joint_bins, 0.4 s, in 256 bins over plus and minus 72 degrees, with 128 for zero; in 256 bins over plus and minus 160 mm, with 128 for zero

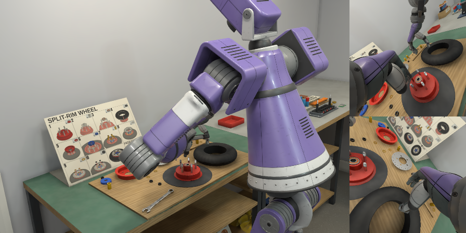R joints 67 51 -81 105 48 -52 32, 442 -152 80, -13 -7 -99, 86 49 -15, 65, tips 15 6 124, 21 87 125, 4 87 125, -12 88 121. L joints 41 50 -72 129 2 -48 57, 350 31 113, 19 -22 -96, -80 53 -28, 0, tips 21 -45 80, 18 -48 125, 6 -44 74, -10 -40 66. Torso joints 515. Base. Camera -591 967 709, 69 -65 -31, -70 -71 -5

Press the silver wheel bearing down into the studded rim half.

128 128 128 128 128 128 128 174 128 128 128 128 128 128 128 128 128 128 128 128 121 120 128 118 117 135 130 0 128 128 128 128 128 128 128 128 128 128 128 128 128 128 128 128
